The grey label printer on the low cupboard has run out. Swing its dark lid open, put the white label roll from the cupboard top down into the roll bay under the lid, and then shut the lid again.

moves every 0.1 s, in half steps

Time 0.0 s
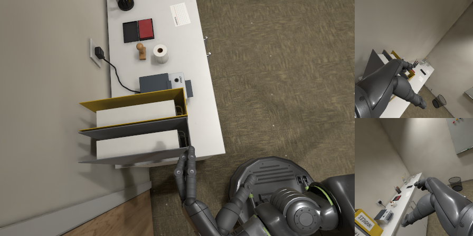C575 R642609309405531507500477597096t515488623i521606624m504606625r487607622l472604602e745653289 L513590249535530589592506461096t515512623i521394624m504394625r487393622l472396602e503652175

R501498498 L501498498
Lm500502500
Li498500500m500519499r500511501l500502501
Li496500500m500544485r500542494l502524507
Li495500500m502554462r502563467l506554496
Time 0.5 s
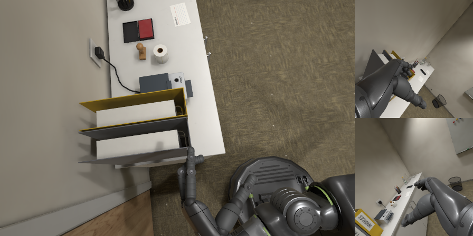C575 R642609309405531507500477597096t515488623i521606624m504606625r487607622l472604602e745653289 L513590249535530589592506461085t515512623i518395624m504429616r487425619l473412608e503652175

Lm502539457r503549448l507560468
Li498500500m502516470l505537455
Ll501510466
L502498501m500501494l500500486
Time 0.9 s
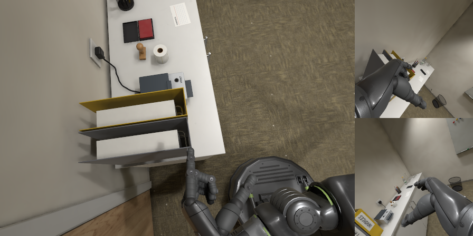C575 R642609309405531507500477597096t515488623i521606624m504606625r487607622l472604602e745653289 L513590249535530589592506461072t515512623i515395624m506456578r490460571l479462564e503652175

Lm500500496r500500498l500498495
R502492497 L502492497m500500497r500499496l500499497e512492481
R503476495502500501500e491490503 L503478492502500501500e526476455
R503464495e484486502 L503466492r500500498e536462440
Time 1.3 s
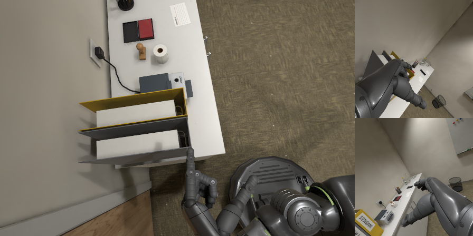C575 R642606309405531507500476597096t515488623i521606624m504606625r487607622l472604602e745652289 L513587248535529589592507461072t515512623i515394624m506456575r490459567l478461560e506650171

R501470498e486488500 L502470497e534460443
R500492504498500499500e490500501 L501488506498500499500e529472459
R500504507 Le520486477
hold
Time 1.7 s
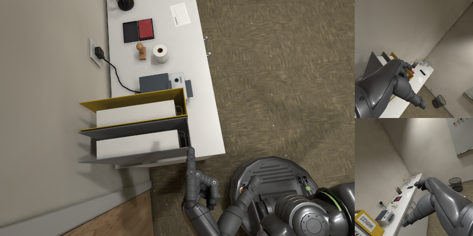C575 R642604309405532507499477597096t515488623i521606624m504606625r487607622l472604602e742652289 L514585249535530589592506461072t515512623i515394624m506456574r490460567l478461560e511643163

hold
hold
hold
L514502526492496512500t500495501i500504501
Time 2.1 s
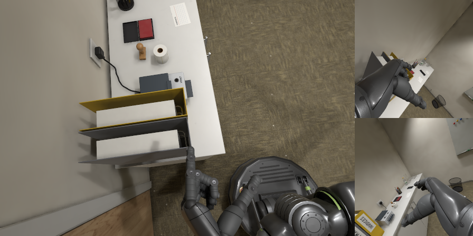C575 R642604309405532507499476597096t515488623i521606624m504606625r487607622l472604602e742651290 L514585249535530589592506462072t515512623i515395624m506456574r490460567l478461560e512643163

L528506556484492525500t500490502i500510502
L539510591476490544500t500488501i500511501
L546512610477490559500t500487500i500513500
L549512624482496569500t500490500i500511500
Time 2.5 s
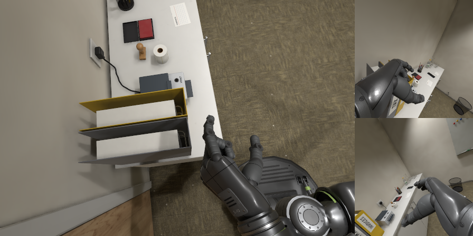C575 R642604309405532507500476597096t515488623i521606624m504606625r487607622l472604602e742651290 L520588267515552584589530465048t515497625i515410625m506456574r490460567l478461560e510629166

L548510628487504575500t500489500i500512500
L550508630494516577500t500496500i500503500r500500499
L551510628500526574500t500486499i500512499m500500498r500500498l501500498
L550518622506534568500t500499500i500503500m500501500r500500499l501500500
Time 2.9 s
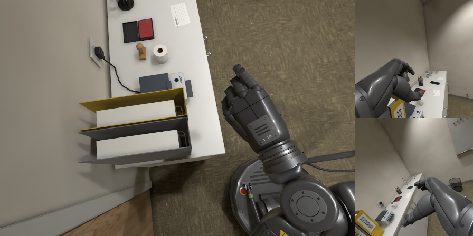C575 R642604309405532507500476597096t515488623i521606624m504606625r487607622l472604602e742651290 L529591293496558581558568454031t515485624i515422625m506456573r490460565l479461559e508611178

L548530621511540564500t500498500m500500501
L542542612518540554500m500500501r500500501
L532556602521540545500
L520570584524534532500
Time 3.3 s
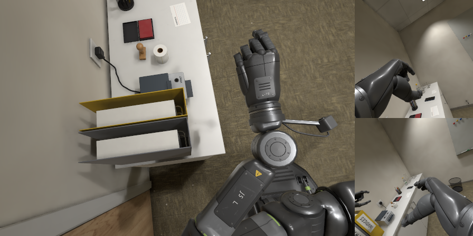C575 R642604309405532507500477597096t515488623i521606624m504606625r487607622l472604602e742651290 L537600315500548588517586452032t515486625i515421625m506456575r490460566l479461560e498613197

L508580572527526524500
L499576549526514515500e464636567
L492566531522504507500e488574530
L494556520519502503500e495536508
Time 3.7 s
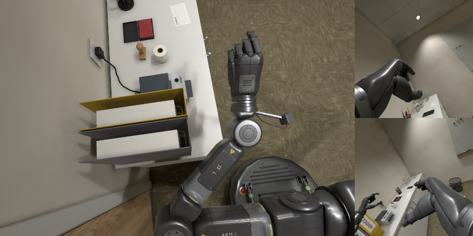C575 R641604309405532507499477597096t515488623i521606624m504606625r487607622l472604602e742651290 L537615325504534594505594466032t515486625i515421625m506456575r490460566l479461560e490636210

L492562516518498502500
L482584513521488501500
L474608507524478499500
L471614493527466496500
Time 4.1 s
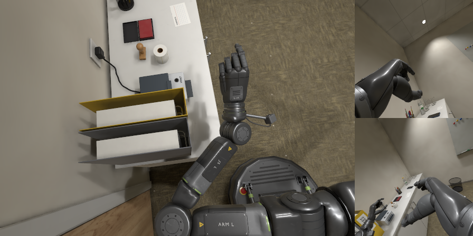C575 R642604309405532507499477597096t515488623i521606624m504606625r487607622l472604602e742651289 L533632328495520598508598481032t515486625i515421625m506456575r490460566l479461560e489644213

L470612481523454493500e519644529
L469604466516442494500e536658525
L469594459509432494500e551656528
L470578454504424493500e564646537
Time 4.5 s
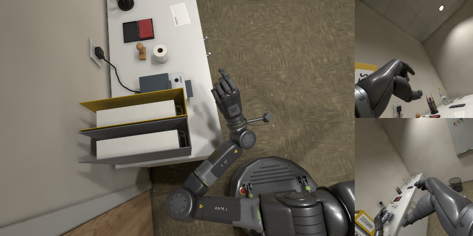C575 R642604309405532507499476597096t515488623i521606624m504606625r487607622l472604602e742651289 L525653321457511590518598496032t515486625i515421625m506456575r490460566l479461560e495673218

L470562457502420494500
L471540467496418495500
L470518483493418496500
L465494506492418495500e605588603
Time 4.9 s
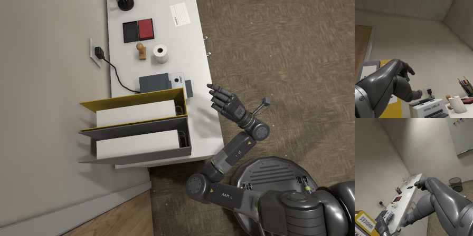C575 R642604309405532507499477597096t515488623i521606624m504606625r487607622l472604602e742651289 L518660314417515554521598505032t515486625i515421625m506456575r490460566l479461560e511697229

L456478529493418493500e619570622
L498502499498500499500
L500496500500500500500
L498498499
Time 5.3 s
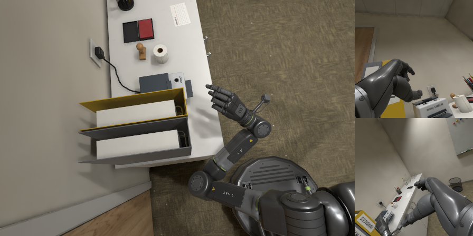C575 R642604309405532507500476597096t515488623i521606624m504606625r487607622l472604602e743651289 L518660314417515554521598505032t515486625i515421625m506456575r490460566l479461560e514699232

hold
L497498501
L498496496
L494488480
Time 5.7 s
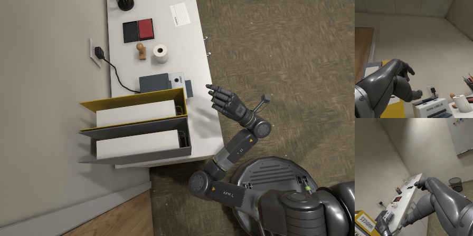C575 R642604309405532507500477597096t515488623i521606624m504606625r487607622l472604602e743651289 L518660314417515554521598505032t515486625i515421625m506456575r490460566l479461560e514699231

L490478460
L489472447
L490472449
L494482465e492492476
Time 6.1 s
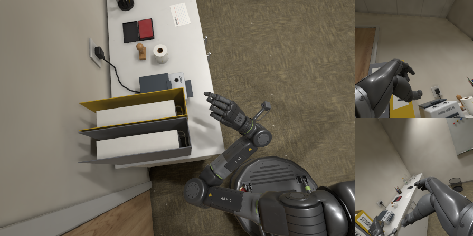C575 R642604309405532507499476597096t515488623i521606624m504606625r487607622l472604602e742651290 L516655305417515554521598505032t515486625i515421625m506456575r490460566l479461560e509695225

hold
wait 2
L501498498
hold
hold
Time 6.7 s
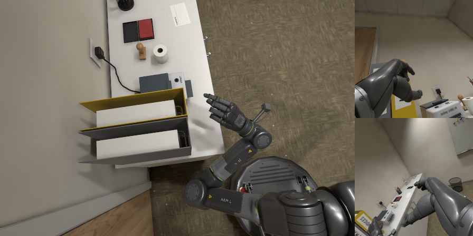C575 R642604309405532507499477597096t515488623i521606624m504606625r487607622l472604602e742651289 L516655304417515554521598505032t515486625i515421625m506456575r490460566l479461560e509696224

L500496496
hold
hold
hold
hold
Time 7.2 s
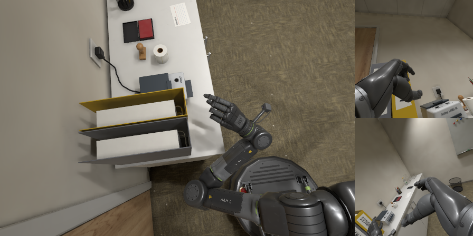C575 R642604309405532507499477597096t515488623i521606624m504606625r487607622l472604602e742651289 L516655304417515554521598505032t515486625i515421625m506456575r490460566l479461560e509695224

Le523526491
Le547550483
Le566564478
Le572562480
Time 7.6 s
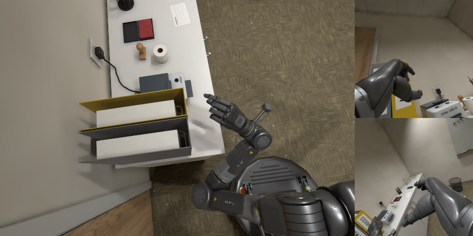C575 R642604309405532507499477597096t515488623i521606624m504606625r487607622l472604602e742651289 L516655304417515554521598505032t515486625i515421625m506456575r490460566l479461560e517703221

Le578560481
Le584556485
Le587550490
Le593546493
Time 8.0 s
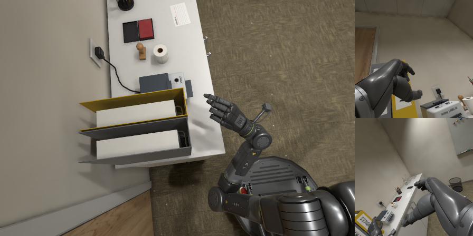C575 R642604309405532507499477597096t515488623i521606624m504606625r487607622l472604602e742651289 L516655304417515554521598505032t515486625i515421625m506456575r490460566l479461560e533715218

Le598542496
Le600534500
Le598526503
Le564516503
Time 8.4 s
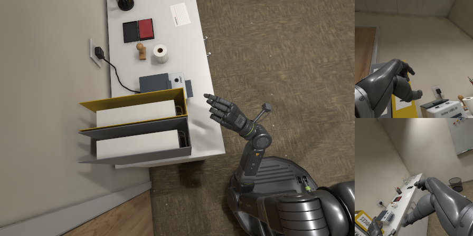C575 R642604309405531507499477597096t515488623i521606624m504606625r487607622l472604602e742651289 L516655304417515554521598505032t515486625i515421625m506456575r490460566l479461560e553722218

hold
hold
hold
L491508513499492497500e491498521
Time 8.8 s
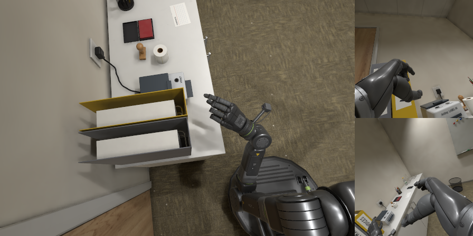C575 R642604309405532507499477597096t515488623i521606624m504606625r487607622l472604602e742651289 L516655304417515553521598505032t515486625i515421625m506456575r490460566l479461560e556723218

L484518528499482494500e484494544
L479524541500472493500e476490570
L477524547501466491500e474484585
L479518544503460492500e480480594
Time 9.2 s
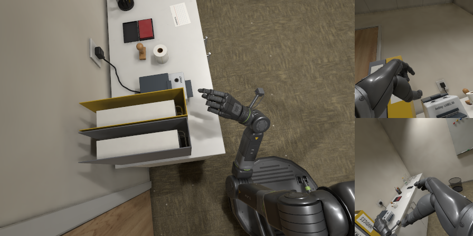C575 R642604309405532507500477597096t515488623i521606624m504606625r487607622l472604602e742651289 L511660312409519536524597510032t515486625i515421625m506456575r490460566l479461560e552721230

L483508537503460495500e486476593
L487500527505460496500e491474584
L484492521505460496500e498472582
L480486513503460495500e489466576
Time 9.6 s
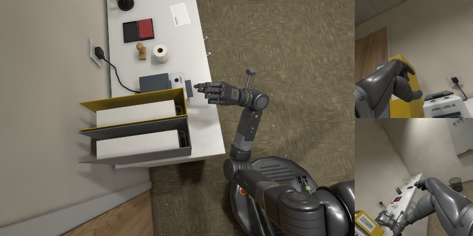C575 R642604309405531507500477597096t515488623i521606624m504606625r487607622l472604602e743651289 L508660316403521510522595519032t515486625i515421625m506456575r490460566l479461560e550716247

L474484512502460494500e487464572
L460482510498462492500
L446482513497464486500
L431480522494468480500
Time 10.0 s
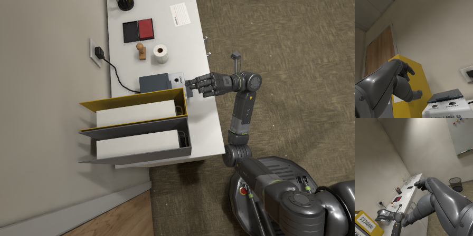C575 R642604309405531507500477597096t515488623i521606624m504606625r487607622l472604602e743651289 L499657318405528484523594524032t515486625i515421625m506456575r490460566l479461560e548708261

L426482531493472474500
L431488534493474470500
L443498530495476471500
L462510518496476473500
